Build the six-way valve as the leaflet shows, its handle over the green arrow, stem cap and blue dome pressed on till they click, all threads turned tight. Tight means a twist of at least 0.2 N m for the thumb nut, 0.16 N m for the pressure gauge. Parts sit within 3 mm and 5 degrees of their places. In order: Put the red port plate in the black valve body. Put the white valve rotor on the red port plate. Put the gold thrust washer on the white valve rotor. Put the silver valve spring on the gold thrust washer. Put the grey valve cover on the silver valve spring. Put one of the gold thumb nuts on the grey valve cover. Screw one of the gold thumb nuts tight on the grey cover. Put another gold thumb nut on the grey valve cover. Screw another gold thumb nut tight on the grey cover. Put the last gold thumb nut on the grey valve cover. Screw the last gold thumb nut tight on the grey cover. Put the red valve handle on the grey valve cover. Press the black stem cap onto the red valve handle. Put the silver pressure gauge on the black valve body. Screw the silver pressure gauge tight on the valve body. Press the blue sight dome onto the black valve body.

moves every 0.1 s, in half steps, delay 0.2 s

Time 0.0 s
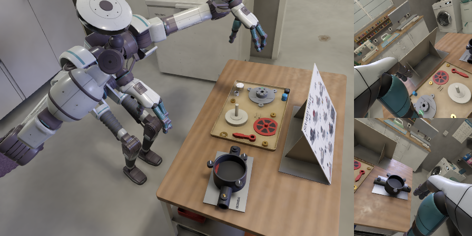C544 R457675429500600500578500437119t521486652i530630654m506630655e341670403 L557666530500600500423500563119t522514652i530370654m506370654e537672645

hold
R500496500 L500496500
R500486500e507502499 L500486500e505504487
R499474502e512498499 L497474501e505504482
R499464502e512486502 L497464501e505494482
R499454502e512476502 L499454502e503482481
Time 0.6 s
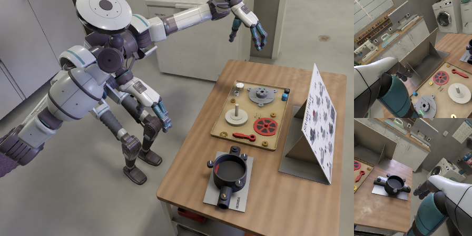C544 R457672429500600500578500437119t521486652i530630654m506630655e342670403 L557664530500600500423500563119t522514652i530370654m506370654e537672644

R497444501e514470503 L499444502e504478475
R500442500498500499500e512464502 L500440500e502470474
R500448500e510462503 L501448498501500498500e500470482
R500454500e507462504 L501454498e499468488
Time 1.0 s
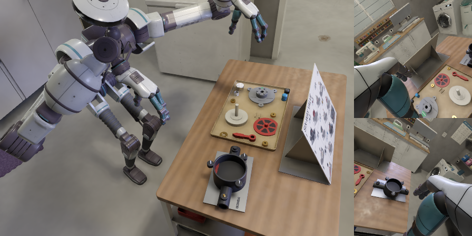C544 R457662429500600500577500437119t521486652i530630654m506630655e345666404 L557654530500600500423500563119t522514652i530370654m506370654e538669640

R500458500e503464504 L500458500e498470490
R500454500e504462505 L500454500500500500500e499468488
R500452500e504460505 L500452500e498466490
R500452500e503456504 L500452500e497462492
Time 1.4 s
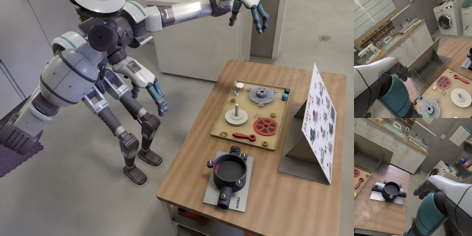C544 R457653429501600500578499437119t521486652i530630654m506630655e346658404 L557645530501600500423501563119t522514652i530370654m506370654e538662637

R500454500e503458504 L500454500e497464492
R500452500e503458504 L500452500e497464489
R500452500e502458505 L500452500e498464490
R500458500e500460504 L500458500e497466492
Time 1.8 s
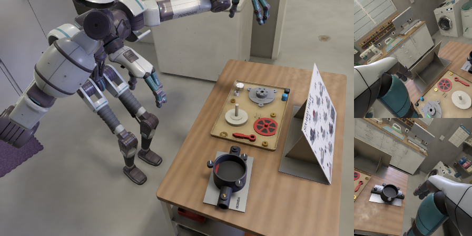C544 R457642429501600500578499437119t521486652i530630654m506630655e347650405 L557634530501600500423501563119t522514652i530370654m506370654e538655635

R500460500e500462504 L500458500e497470492
R500460500e500462504 L500460500e496468491
R500458500e499460506 L498458499e496468491
R501460498e497460505 L501462498e493470492
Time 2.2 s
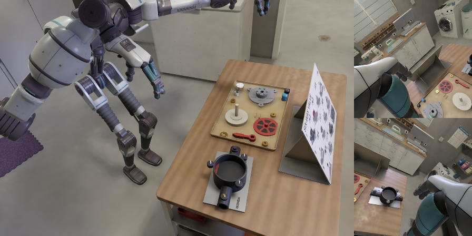C544 R457633429501600500578499437119t521486652i530630654m506630655e347642406 L557625530501600500423501563119t522514652i530370654m506370654e537648633

R501470498e494462508 L501470498e493472496
R503486499e495476506 L503486499e494486495
R503500499502500501500e499494502 L501500498e497504494
Le500508491
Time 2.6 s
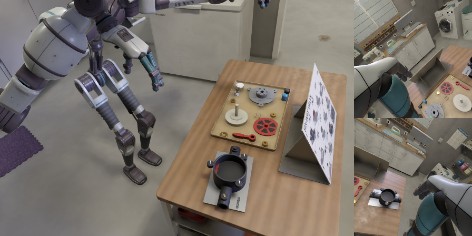C544 R457626429501600500578499437119t521486652i530630654m506630655e346633407 L557618530501600500423501563119t522514652i530370654m506370654e536642631

hold
L500494500500500500500
L499496502
hold
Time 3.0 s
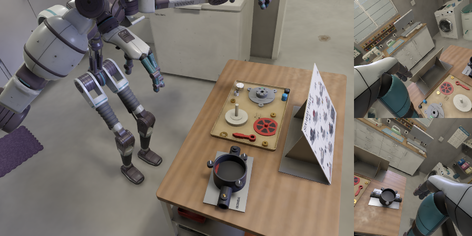C544 R458627429500600501578500437119t521486652i530630654m506630655e346633408 L558619530500600500423500563119t522514652i530370654m506370654e536642630

B504496500
B510490500
B518482500
B524475500
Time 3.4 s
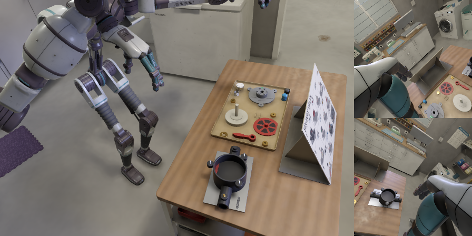C544 R457626429500600500578500437119t521486652i530630654m506630655e346633407 L557618530500600499423501563119t522514652i530370654m506370654e536642629

B529469500
B532466500
R499500497500500500500 B534465500
B534466501
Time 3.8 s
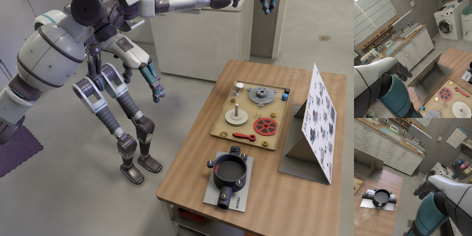C544 R459627413500600500577500437119t521486652i530630654m506630655e347633394 L559619514500600500423500563119t522514652i530370654m506370654e537642617

B531468501
B527472501
B521478500
B515485500
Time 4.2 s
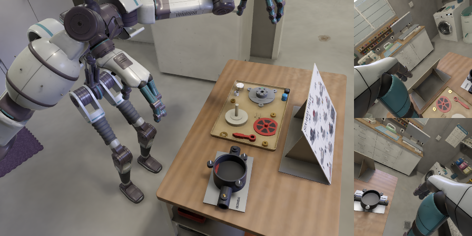C544 R461627393500600501578500437119t521486652i530630654m506630655e349633375 L561619495500600500423500563119t522514652i530370654m506370654e538642597

B507492500
hold
hold
hold
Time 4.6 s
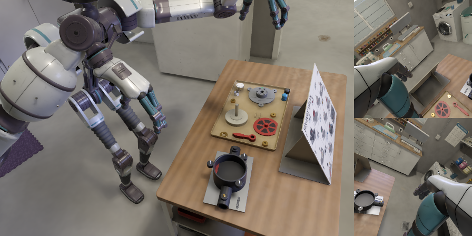C544 R461627385500600501578500437119t521486652i530630654m506630655e350633365 L561619486500600500423500563119t522514652i530370654m506370654e539642587

R500500500
hold
hold
hold
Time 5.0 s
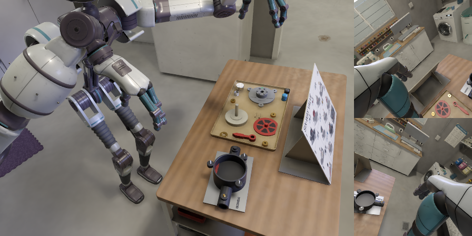C544 R461626387500600500578500437119t521486652i530630654m506630655e350633365 L561618489500600500422501563119t522514652i530370654m506370654e539642588

hold
hold
hold
hold
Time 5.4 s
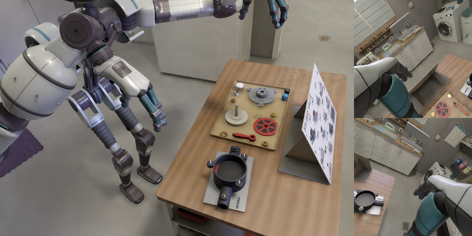C544 R461627387500600500578500437119t521486652i530630654m506630655e350633365 L561618488500600500423500563119t522514652i530370654m506370654e539642588

Li498500500m500512500
Li495500500m500542491
Li493500499m501567464
Li494500499m502559445
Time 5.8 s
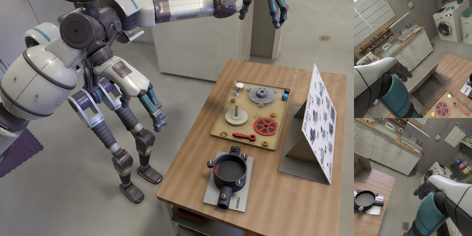C544 R461627386500600500578500437119t521486652i530630654m506630655e350633365 L561618488500600500423500563119t522514652i529370654m506377654e539642588

Lm501532454
Lm501509473
Lm501502490
Lm501501495
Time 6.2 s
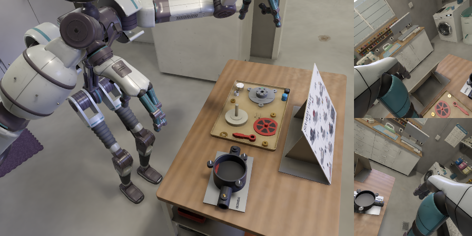C544 R461627387500600500578500437119t521486652i530630654m506630655e350633365 L561618488500600500423500563086t522514652i522371653m508444600e539642588

hold
hold
L507502490500494500500t500497501i500511502e501486503
L517504480500486500500t500493501i500514502e501470503
L532506465500474500500t500490501i500515501e503456495
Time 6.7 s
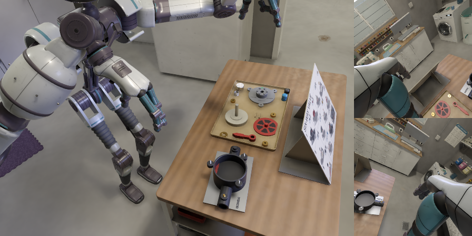C544 R461627387500600500578500437119t521486652i530630654m506630655e350633365 L561618488500600500423500563085t522514652i522371653m509446593e539642588

L546508452500464500500t500489500i500512500e504446479
L557516438500456500500t499490500i499511500e506448458
L567514427498448499500t499490500i499511500e506444442
L572518423499444497500t500489500i500511500e505450417
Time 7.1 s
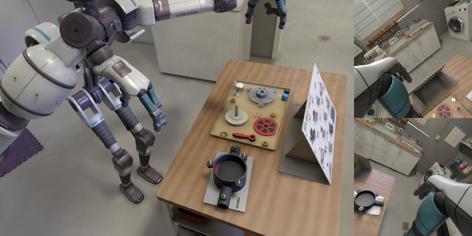C544 R461627387500600500578500437119t521486652i530630654m506630655e350633365 L567620482500600500413499549066t522504653i522388654m509446593e539634586

L572514423499444497500t500489500i500511500e501446412
L572516423499444497500t501489500i501511500e496456399
L572514423499444497500t500489500i501511500e490450393
L570516422500444496500t500489500i501511500e484454383
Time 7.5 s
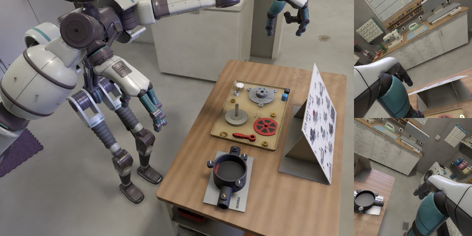C544 R461627387500600500578500437119t521486652i530630654m506630655e350633365 L579622469499600500402499519049t521492653i521400654m509446593e540623571

L571516424502444496500t500490500i500504500e475462370
L564514430500450496500t500490500i500504500e471474370
L554510440500458496500t500490500e466478383
L537510459500470496500t500499500i500504500m500500499
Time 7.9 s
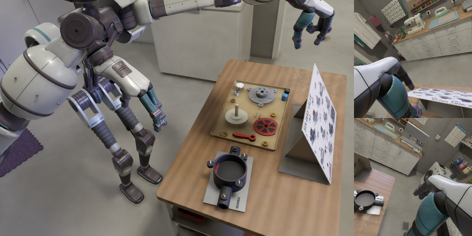C544 R461627387500600500578500437119t521486652i530630654m506630655e350633365 L596626452498600500403498474028t521478653i522414654m509446593e538614546

L524506472500480496500t501491498i502513497m500500497
L513502489500488496500t500499500i500501500m499500500
L505502496i500499500m500500501
Lt500493499i500504499m500500499
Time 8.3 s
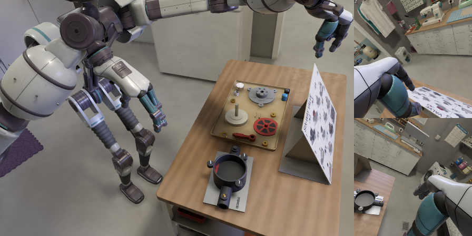C544 R461627386500600500578500437119t521486652i530630654m506630655e350632365 L605628443499600500411499454019t521471653i523417655m509446593e532610527

Lt500500501i500497501m500500501
Lt500498500i500499501
Lt499503501i499494502
Li499497500
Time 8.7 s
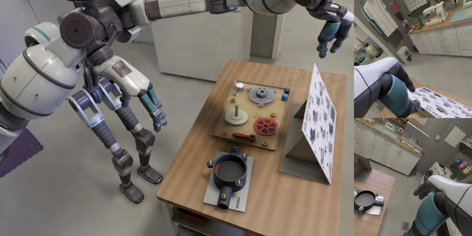C544 R461627387500600500578500437119t521486652i530630654m506630655e350632365 L606628442500600500413500451010t522464652i524423653m509446591e531610525

L499500497t500501500
hold
hold
L500500500
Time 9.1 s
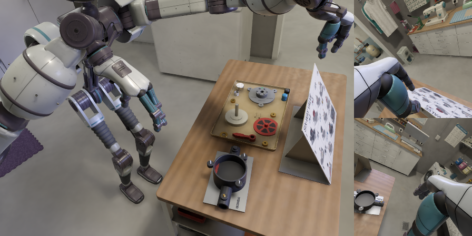C544 R461627386500600500578500437119t521486652i530630654m506630655e350632365 L606628442500600500413500451015t521467653i523417655m508446593e531610525

hold
R494500499 L498506504
R482500495 L494516508
R462500491 L486534518
R442500486 L480552526
R422498482 L473570534499500502500e528546560
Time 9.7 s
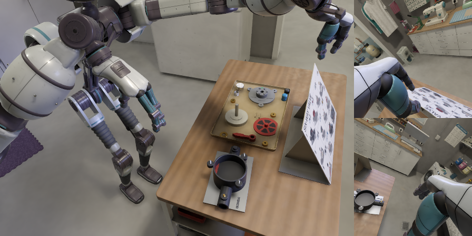C544 R460627386500600500578500437119t521486652i530630654m506630655e348633365 L605629442500600500413501451016t521467653i523417655m508446593e532612526

R409498480 L469582542e527540573
R402498476 L465588545e524520580
R400498475 L464590547e517498584
R400500475 L464594547501498503500e513500574
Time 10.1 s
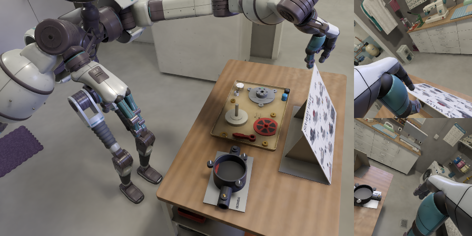C544 R445627382500600500578500437119t521486652i530630654m506630655e332633367 L600643448501600500413501451016t521467653i523417655m508446593e537620539

R402500476 L464594547e511520565
R402502476 L465598545e511540557
R402500476 L465594545e508544558
R406498478 L464594547e506544553
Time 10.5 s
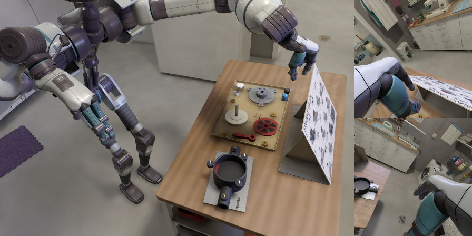C544 R425627377501600500578499437119t521486652i530630654m506630655e307632374 L593662458501600500413501450016t521467653i523416655m508446593e540622554

R414498480 L464592547499498502500e504544554
R431500482 L465594545e501544550
R453500487 L466592543e499540549
R475500492 L469590542e498538542
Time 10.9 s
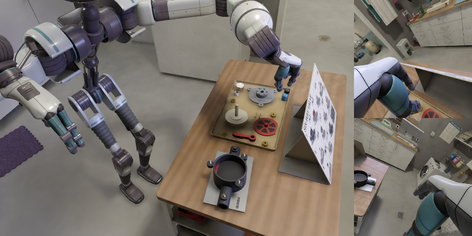C544 R406627372500600500578500437119t521486652i530630654m506630655e285628387 L585681467501600500414501450016t521467653i523416655m508446593e541632566

R490502497 L472582537e498534535
R498500499 L478562529
L484542518
L489526512
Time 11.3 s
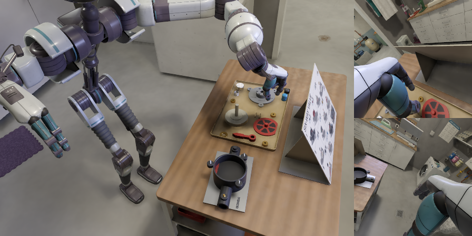C544 R399627370500600500578500437119t521486652i530630654m506630655e277627393 L578699476501600500414500449016t521467653i523416655m508446593e540640576

L495510504
hold
hold
hold
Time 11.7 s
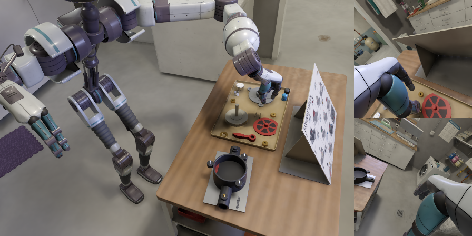C544 R399627370500600500578500437119t521486652i530630654m506630655e277626393 L576705478500600500414500449016t521467653i523416655m508446593e540642579

hold
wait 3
L500512500
L501530498
L502556496
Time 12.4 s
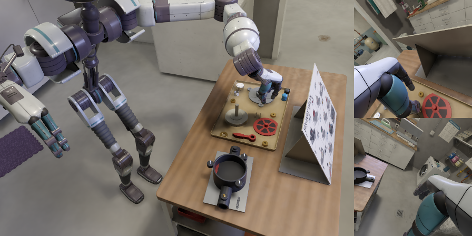C544 R399627370500600500578500437119t521486652i530630654m506630655e277626393 L576705478500600500414500449016t521467653i523416655m508446593e540642579

L503576495500498500500e498528486
L503596495e497534485
L505604494e496540482
L503598495500500500500e495542484
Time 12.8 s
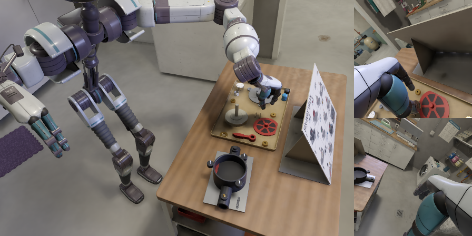C544 R399627370500600500578500437119t521486652i530630654m506630655e277626393 L576713478500600500414500449016t521467653i523416655m508446593e540647577

L503584495e495536488
L502560496e496526491
L500540500
L499526502
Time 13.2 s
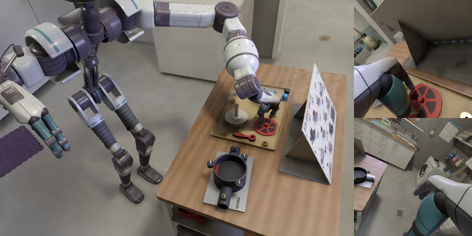C544 R399627370500600500578500437119t521486652i530630654m506630655e277626393 L577735476499600501414500449016t521467653i523416655m508446593e539655573

L500516500
L500510500
hold
hold
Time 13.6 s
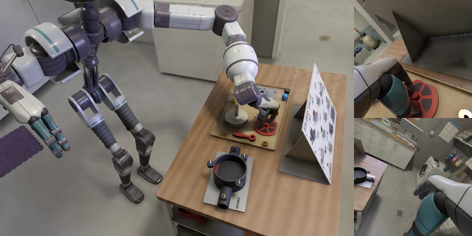C544 R399627370500600500578500437119t521486652i530630654m506630655e277626393 L577741477500600501414500449016t521467653i523416655m508446593e538658572

hold
Lt500498500i500501500
Lt500495500i501504500
hold
Lt500496500i500504500
Lt500496500i500504500
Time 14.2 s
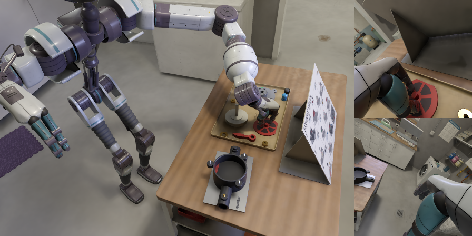C544 R399627370500600500578500437119t521486652i530630654m506630655e277626393 L577742477500600500414500449015t522466653i523417655m508446593e538658572

Lt500496500
Lt500496500i501504500
Lt500499500i501504500
Lt499501500i500504500
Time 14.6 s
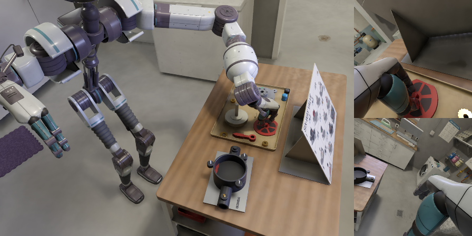C544 R399627370500600500578500437119t521486652i530630654m506630655e277626393 L577742477500600500414500449006t522460653i523423655m508446593e538658572

Lt499500500i500499500
Lt500494498i500505498m500500498
Lt501487496i501510496m500501496
Lt502483495i503515495
Lm500500496
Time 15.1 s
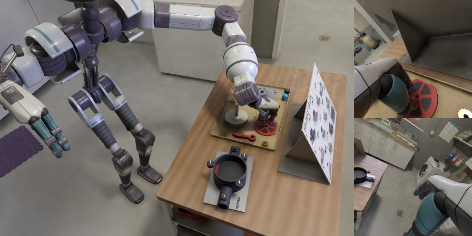C544 R399627370500600500578500437119t521486652i530630654m506630655e277626393 L577742477500600500414500449002t521458653i524426654m508446592e538658572

Li502514496m500500496
Lm500500496
Lm500500496
L500498500m500500496
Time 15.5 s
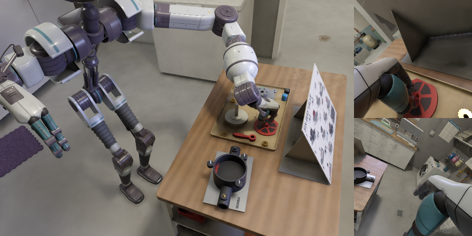C544 R399627370500600500578500437119t521486652i530630654m506630655e277626393 L577742477500600500414500449000t521457653i525426654m508446588e538658572

L500486500
L500470500m500500496
L500450500
L498438499500502500500e505468507
